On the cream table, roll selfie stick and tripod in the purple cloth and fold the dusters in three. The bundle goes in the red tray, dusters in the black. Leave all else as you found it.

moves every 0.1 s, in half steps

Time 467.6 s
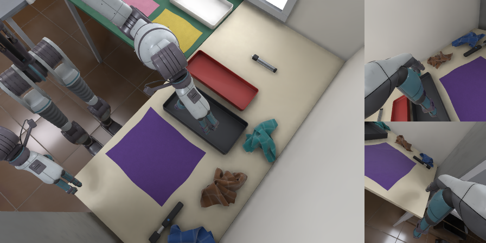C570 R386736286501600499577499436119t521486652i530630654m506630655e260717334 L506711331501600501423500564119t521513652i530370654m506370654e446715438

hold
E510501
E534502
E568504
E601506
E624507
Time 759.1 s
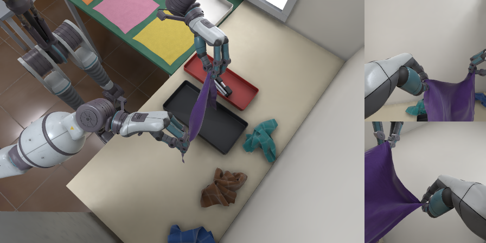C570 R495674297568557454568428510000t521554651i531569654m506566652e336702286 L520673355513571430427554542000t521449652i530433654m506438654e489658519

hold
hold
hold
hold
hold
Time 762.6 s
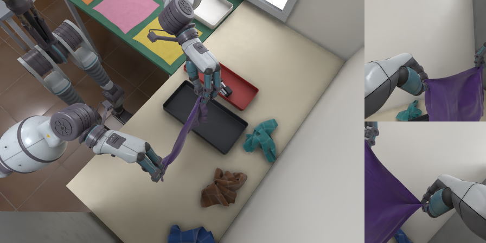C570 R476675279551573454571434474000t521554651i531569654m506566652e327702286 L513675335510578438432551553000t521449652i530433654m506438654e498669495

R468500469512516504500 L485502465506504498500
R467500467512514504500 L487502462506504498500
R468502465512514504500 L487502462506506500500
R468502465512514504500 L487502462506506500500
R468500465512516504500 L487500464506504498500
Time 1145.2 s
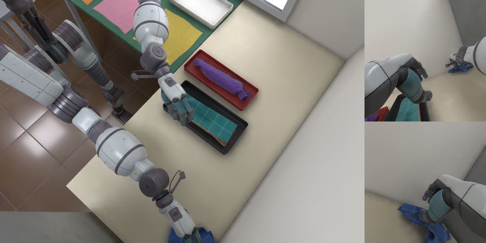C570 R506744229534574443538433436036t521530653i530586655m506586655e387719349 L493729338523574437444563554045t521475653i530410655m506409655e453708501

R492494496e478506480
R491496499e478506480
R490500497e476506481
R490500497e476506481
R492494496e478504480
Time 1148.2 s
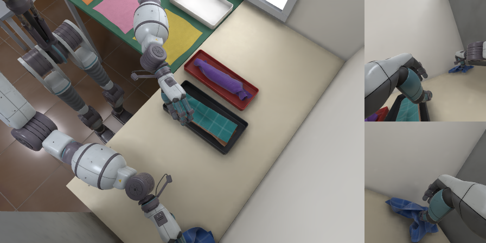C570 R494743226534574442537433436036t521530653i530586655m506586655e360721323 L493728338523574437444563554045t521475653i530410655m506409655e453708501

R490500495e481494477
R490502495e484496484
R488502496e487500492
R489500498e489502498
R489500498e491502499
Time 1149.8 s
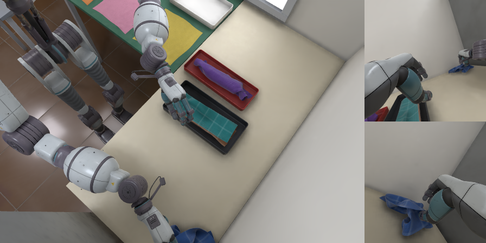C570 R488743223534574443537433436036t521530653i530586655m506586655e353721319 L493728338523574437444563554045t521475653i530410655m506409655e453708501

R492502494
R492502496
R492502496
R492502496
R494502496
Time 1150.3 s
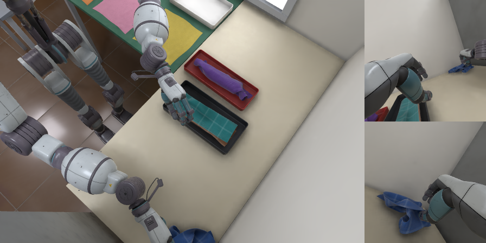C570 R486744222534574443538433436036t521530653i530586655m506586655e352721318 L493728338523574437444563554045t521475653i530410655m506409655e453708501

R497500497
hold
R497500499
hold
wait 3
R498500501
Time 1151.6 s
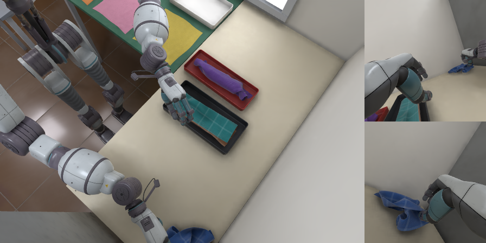C570 R483744222534574443537433436036t521530653i530586655m506586655e348722318 L493728338523574437444563554045t521475653i530410655m506409655e453708501

R487500498
R491500499
hold
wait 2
R500502500t500501500i500499500m500499500
Rt500502500i500498500m500498500
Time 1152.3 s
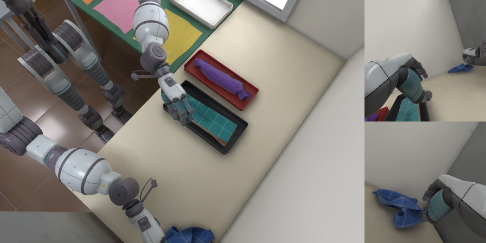C570 R481744222534574443537433436036t521530653i530586655m506586655e347722318 L493728338523574437444563554045t521475653i530410655m506409655e453708501

R498504501t500503500m500499500
R499506503t500508498i500495499m500497499
R499508503t500503500i500497500m500497500
R500506500t500503499m500498499
R500504500t500498501m500500501
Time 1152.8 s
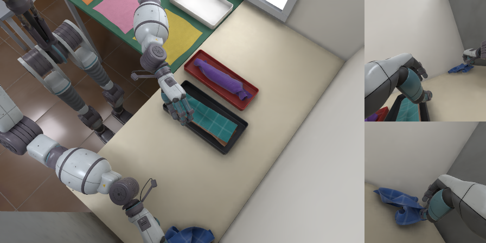C570 R481746222534574443537433436027t522535653i530582655m506583654e347722319 L493728338523574437444563554045t521475653i530410655m506409655e453708501

R500504500t500501500i500497500m500497500
R499504503i500498499m500499500
R499504503t500508499i500494499m500497499
R499502503t500501500i500498500m500498500
R499502503t500503501i500498501m500496501
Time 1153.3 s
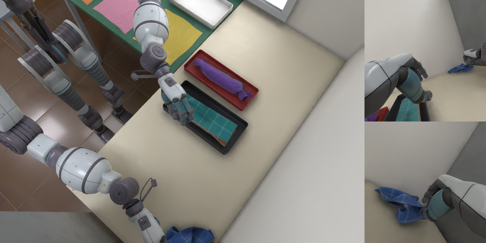C570 R481746222534574443537433436019t522539653i530577654m506580654e346722320 L493728338523574437444563554045t521475653i530410655m506409655e453708501

R499502503i500499501m500496501
R499504503t500503500i500498500m500499500
R499502503t501510497i500492498m500496498
R497502503t500503500i500497500m500496500
R499502503t500502500i500499500m500499500
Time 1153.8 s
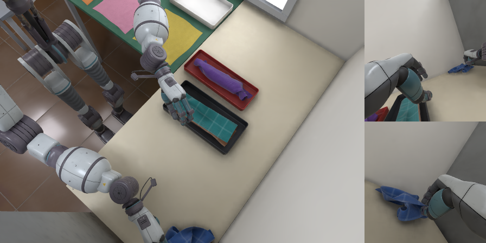C570 R480747223534574443537433436007t522545652i529572654m506574654e346723320 L493728338523574437444563554045t521475653i530410655m506409655e453708501

R499504503t500505499i500498499m500498500
R499504503t499500500i500498500m500498500
Rt499500500i501500500m500499500
R499502503t500505499i500497499m500498499
R499502503t501514496i500491497m500496498
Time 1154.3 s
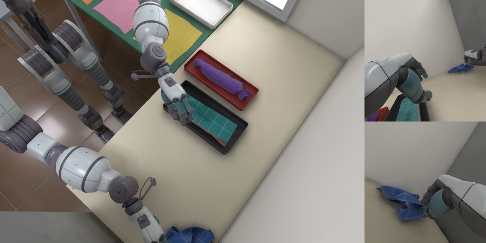C570 R480748224534574443537433436006t522546652i530571654m506573654e346723321 L493728338523574437444563554045t521475653i530410655m506409655e453708501

Rt502515495i499490497m500495498
R499502503t501512495
Rt502511496i500491497m500497499
Rt502511496i500491497
hold
Ri499491497
hold
Rt502512496m500498500
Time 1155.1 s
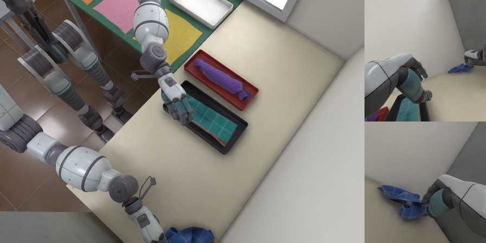C570 R480748224534574443537433436000t521552651i529568654m506567652e345723321 L493728338523574437444563554045t521475653i530410655m506409655e453708501

Ri500490497
hold
Rt502513495
Ri499490496m500498499
hold
R500496500
R501490504
R503482509501498502500e492496488
R505476513503496501500e488494483
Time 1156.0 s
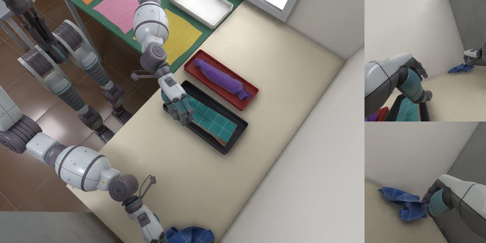C570 R480746225534575443538434436000t521552651i529568654m505566652e345723321 L493728338523574437444563554045t521475653i530410655m506409655e453708501

R503470514503496501500
R505468515503496501500
R506470517503496503500
R506468517503496501500
R505466515503496501500
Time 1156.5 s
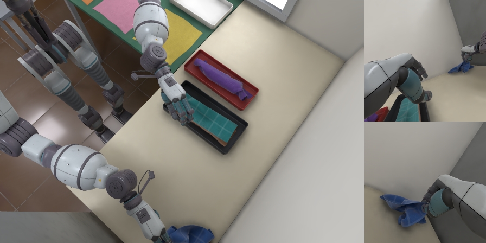C570 R481738230535576446541435436000t521552651i529568654m505566652e343722317 L493728338523574437444563554045t521475653i530410655m506409655e453708501

R503468516503496501500
R505466515503494501500
R505470515503494501500
R505468515503496501500e493490479
R505468515503496501500
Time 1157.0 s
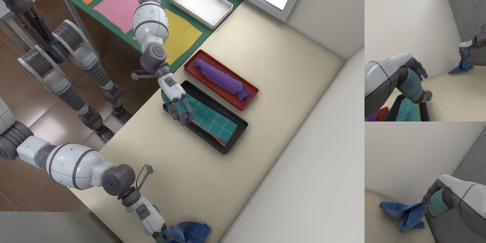C570 R482730234536578449545437436000t521552651i529568654m505566652e341720314 L493728338523574437444563554045t521475653i530410655m506409655e453708501

R506466517503496501500
R509466518503494501500
R511464524503494501500
R513462525501492502500
R514462529501492502500
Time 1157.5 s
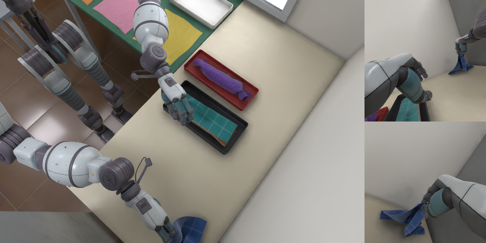C570 R485722239538579452548439438000t521552651i529568654m505566652e340718310 L493728338523574437444563554045t521475653i530410655m506409655e453708501

R514460529501492502500
R514460529502492499500
R514460529502492499500e503488480
R514462529503492501500
R514460527501492502500
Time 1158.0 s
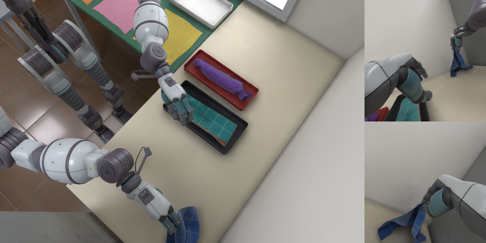C570 R488712246540579455553439441000t521552651i529568654m505566652e341716306 L493728338523574437444563554045t521475653i530410655m506409655e453708501

R514460527501492502500
R514460529500490500500
R515460531502490499500
R514460529502492499500
R516458526503492501500
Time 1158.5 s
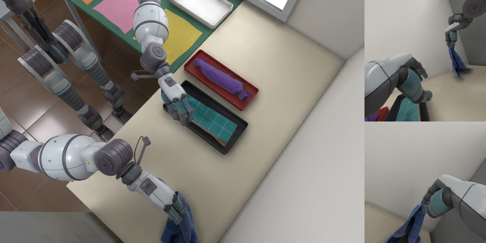C570 R492701254543580459558440445000t521552651i529567654m505566652e344714303 L493728338523574437444563554045t521475653i530410655m506409655e453708501

R516460528501492502500
R516460528500492500500
R514462529502492499500e515488482
R514460529502492499500i500490496
R514460529501492502500
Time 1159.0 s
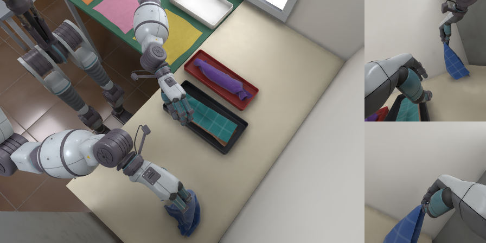C570 R496692261546580462561441448000t521552651i529567654m505566652e348711299 L493729338523574437444563554045t521475653i530410655m506409655e453708501

R514460529501492502500
R514460529501490502500
R515462531503490501500
R517462530502490499500
R516462533500490500500
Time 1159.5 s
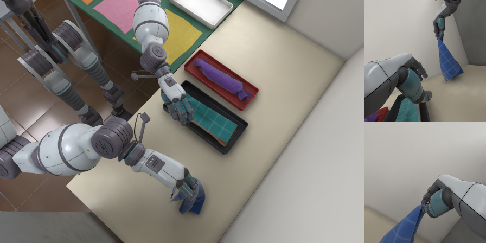C570 R500681269548581466566442453000t521552651i529567654m505566652e353708296 L493728338523574437444563554045t521475653i530410655m506409655e453708501

R515462531500490500500
R515462531501490502500
R517464530503490501500e524480483
R518462532503490501500
R518462532500490500500
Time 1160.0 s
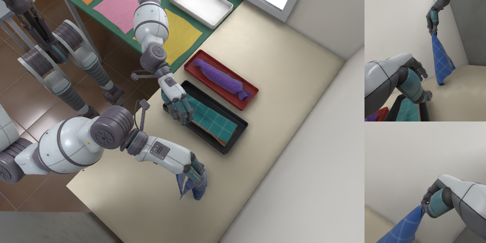C570 R504672278550582471571442459000t521552651i529567654m505566652e359704292 L493728338524574437444563553045t521475653i530410655m506409655e453708501

R516462533500490500500
R515464531501490502500
R515462531503490501500
R517464530503490501500
R518462532500490500500
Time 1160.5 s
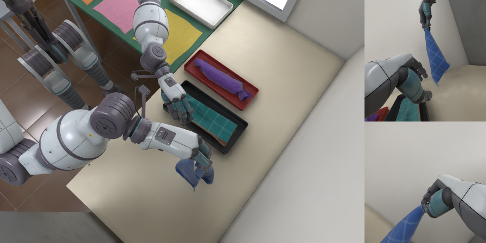C570 R508663286551582476574443465000t521552651i529567654m505566652e366700290 L493728338523574437444563554045t521475653i530410655m506409655e453708501

R518462532500488500500
R516462533500488500500
R515462531503490501500
R514466527503492501500
R512474521501494502500
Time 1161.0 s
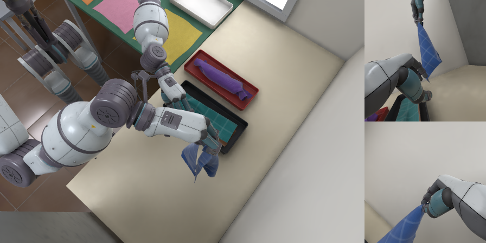C570 R512654294553583481578444471000t520552651i529567654m505566652e374695288 L493728338524574437444563554045t521475653i530410655m506409655e453708501

R507484514500494500500
hold
R500498500
hold
hold
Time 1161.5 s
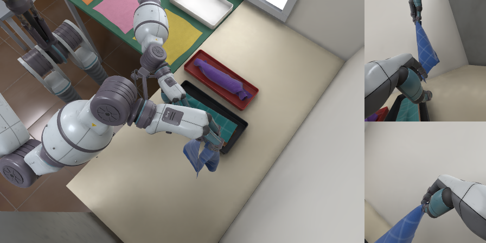C570 R513652295553583482578444472000t520552651i529567654m505566652e376694288 L493728338523574437444563554045t521475653i530410655m506409655e453708501

hold
hold
hold
R502500499
hold
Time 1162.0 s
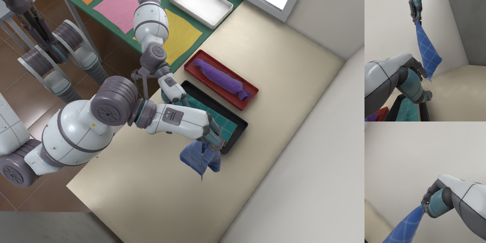C570 R513652295553583482578444472000t520552651i529567654m505566652e376694288 L493728338523574437444563554045t521475653i530410655m506409655e453708501

hold
hold
hold
hold
hold
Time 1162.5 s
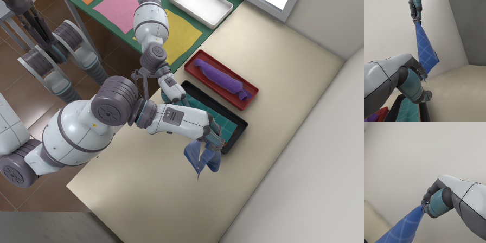C570 R513652295553583482578444472000t520552651i529567654m505566652e376694288 L493728338523574437444563554045t521475653i530410655m506409655e453708501

hold
hold
hold
hold
hold
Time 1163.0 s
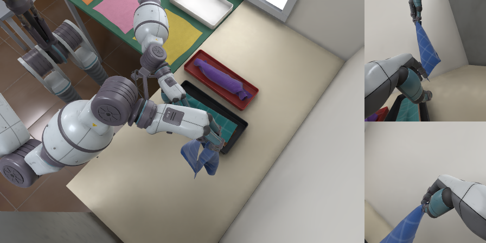C570 R513652295553583482578444472000t520552651i529567654m505566652e376694288 L493728338523574437444563554045t521475653i530410655m506409655e453708501

hold
hold
hold
hold
hold
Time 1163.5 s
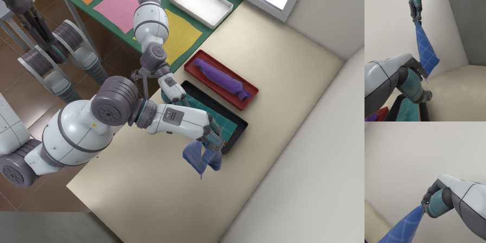C570 R513652295553583482578444472000t520552651i529567654m505566652e376694288 L493728338523574437444563554045t521475653i530410655m506409655e453708501

hold
hold
hold
hold
hold
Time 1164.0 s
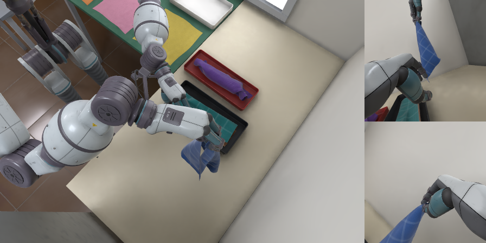C570 R513652295553583482578444472000t520552651i529567654m505566652e376694288 L493728338523574437444563554045t521475653i530410655m506409655e453708501

hold
hold
hold
hold
hold
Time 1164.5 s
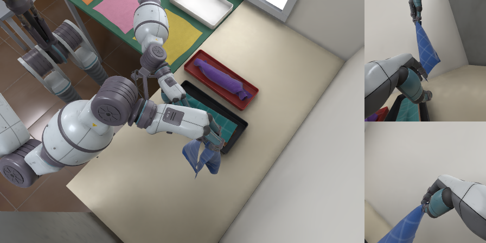C570 R513652295553583482578444472000t520552651i529567654m505566652e376694288 L493728338523574437444563554045t521475653i530410655m506409655e453708501

hold
hold
hold
hold
hold
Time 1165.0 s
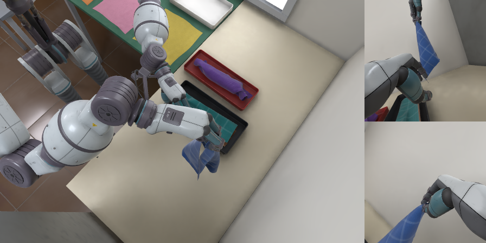C570 R513652295553583482578444472000t520552651i529567654m505566652e376694288 L493728338523574437444563554045t521475653i530410655m506409655e453708501

hold
hold
hold
hold
hold
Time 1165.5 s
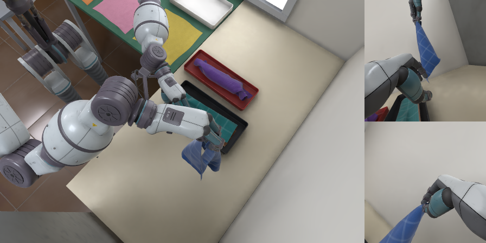C570 R513652295553583482578444472000t520552651i529567654m505566652e376694288 L493728338523574437444563554045t521475653i530410655m506409655e453708501

hold
hold
hold
hold
hold
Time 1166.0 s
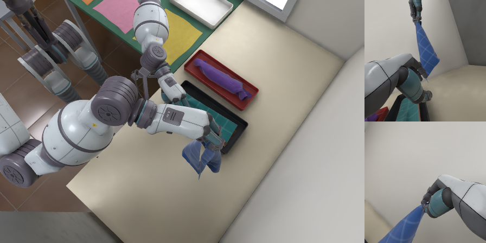C570 R513652295553583482578444472000t520552651i529567654m505566652e376694288 L493728338523574437444563554045t521475653i530410655m506409655e453708501

hold
hold
hold
hold
hold
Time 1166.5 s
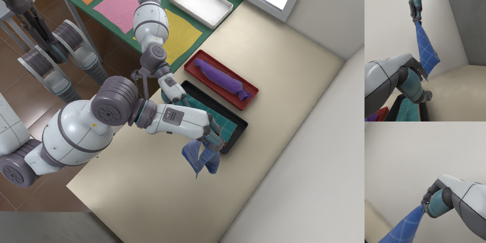C570 R513652295553583482578444472000t520552651i529567654m505566652e376694288 L493728338523574437444563554045t521475653i530410655m506409655e453708501

hold
hold
hold
hold
hold
hold
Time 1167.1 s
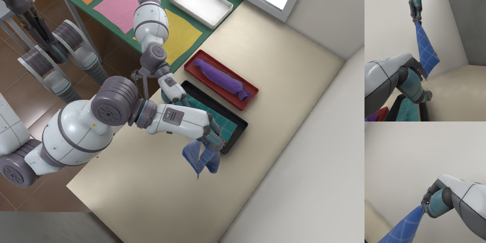C570 R513652295553583482578444472000t520552651i529567654m505566652e376694288 L493728338523574437444563554045t521475653i530410655m506409655e453708501

hold
hold
hold
hold
hold
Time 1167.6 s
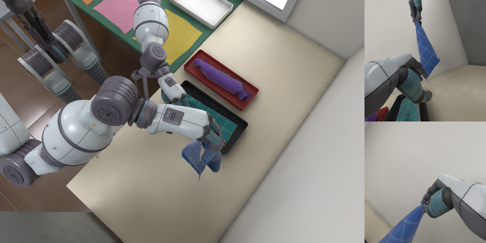C570 R513652295553583482578444472000t520552651i529567654m505566652e376694288 L493728338523574437444563554045t521475653i530410655m506409655e453708501

hold
hold
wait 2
R499500503496500499500
R499500504491498499500
R501498508487496498500
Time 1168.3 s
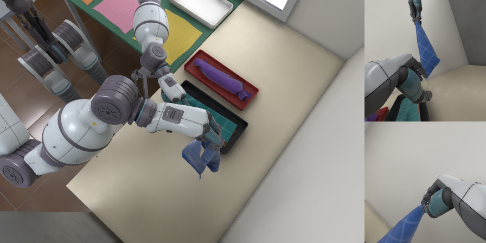C570 R513652295554582479578443475000t520552651i529567654m505566652e376694288 L493728338523574437444563554045t521475653i530410655m506409655e453708501

R501496510484492497500
R500496513484492497500e488492485
R500496511482492498500
R500496511482492498500
R501496510482492496500
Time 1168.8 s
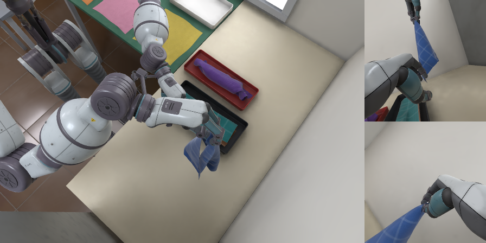C570 R513650298557577470578438489000t520552651i529567654m505566652e373692285 L493728338523574437444563554045t521475653i530410655m506409655e453708501

R501498510483492495500
R501498510482492498500
R499496509482492498500
R500496511482492498500
R500500511484492497500
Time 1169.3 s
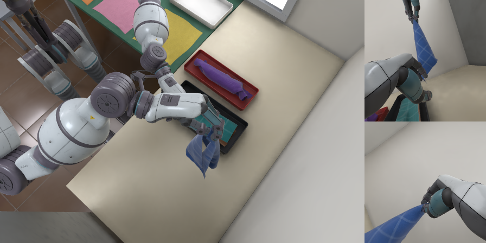C570 R514650300561570463576436504000t520552651i529567654m505566652e370691282 L493728338523574437444563554045t521475653i530410655m506409655e453708501

R501496510483492495500
R501496510482492496500
R500498511482492498500
R499498509482492498500
R501498508482494498500
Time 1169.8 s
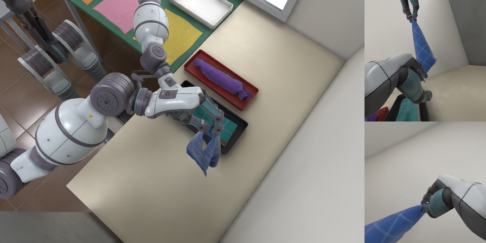C570 R514649302565562456574435520000t520552651i529567654m505566652e368689280 L493728338523574437444563554045t521475653i530410655m506409655e453708501

R500500506483496500500
R500498506483498500500
R500500506481498500500
R500500506481496500500
R498498507481496500500
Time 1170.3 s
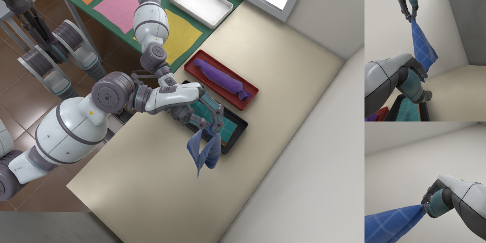C570 R514648303567554449573439531000t520552651i529567654m505566652e367688278 L493728338523574437444563554045t521475653i530410655m506409655e453708501

R498498507483496500500
R498500507483498500500
R499500504481498500500
R500500506481498500500
R500500506481498500500
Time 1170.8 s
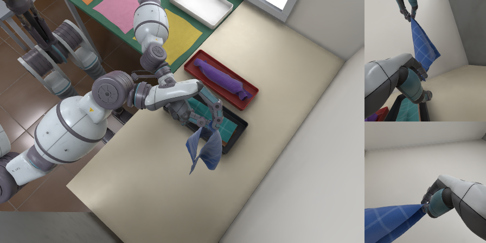C570 R514648305568545442572445542000t520552651i529567654m505566652e366686276 L493728338523574437444563554045t521475653i530410655m506409655e453708501

R500500506484498502500
R499500504481496500500
R499500504481496500500
R498500505481498500500e495486487
R498498507483498500500
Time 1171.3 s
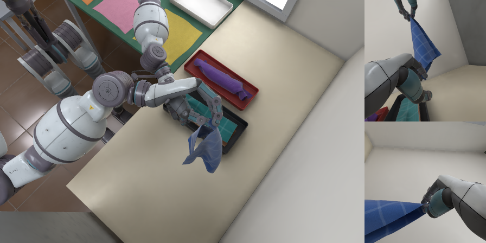C570 R513647306569535437572453552000t520553651i529567654m505566652e365683274 L493728338523574437444563554045t521475653i530410655m506409655e453708501

R500500506484498502500
R499500504484496502500
R499500504481496500500
R499502504481498500500
R500502506483498500500
